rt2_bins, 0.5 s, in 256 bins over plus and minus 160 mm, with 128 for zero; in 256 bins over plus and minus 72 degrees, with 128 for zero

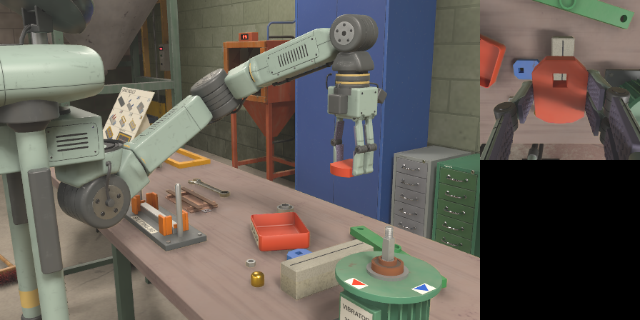R 653 -282 237, 0 0 -100, -1 -100 0, 54. Base. Camera -36 -959 469, 52 82 -23, 84 -54 -2

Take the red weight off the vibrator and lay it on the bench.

0 183 206 127 128 128 128 162 128 128 128
